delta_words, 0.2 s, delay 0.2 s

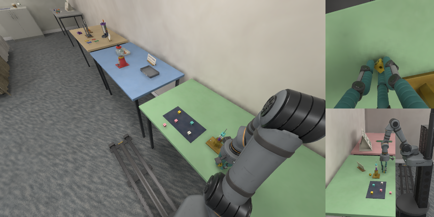R 323 712 234, 0 100 0, -93 0 38, 22. Base. Camera 731, 0 74 68, 100 0 0

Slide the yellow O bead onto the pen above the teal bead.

R right 2 up 57 away 15 tipaway 2 cw 4 tipright 1 close 22
